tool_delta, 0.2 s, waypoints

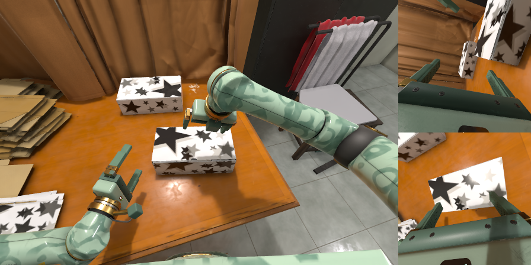R 17 431 348, -22 94 28, 98 22 3, 110. L -193 464 244, 22 13 97, 0 99 -14, 110. Base. Head -3 53. Camera 643, 0 80 61, 100 0 0

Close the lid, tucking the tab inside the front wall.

done
